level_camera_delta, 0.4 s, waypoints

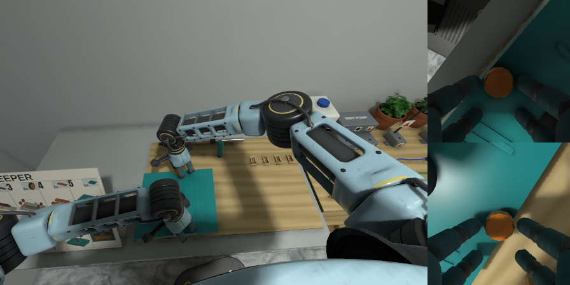R -120 599 337, 0 100 -1, -57 1 82, 34, tips 18 -25 131, 19 25 131, -19 25 131, -19 -25 131. L -104 600 140, 0 100 0, -70 0 71, 34, tips 19 25 131, 19 -25 131, -19 -25 131, -19 25 131. Base. Camera 685, 0 79 61, 100 0 0

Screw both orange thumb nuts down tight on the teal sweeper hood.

R493500507500441500499t500500500i500500500m500499500r500500500 L485500506501397500501t500500500i500500500m500501500r500499500 B500500500
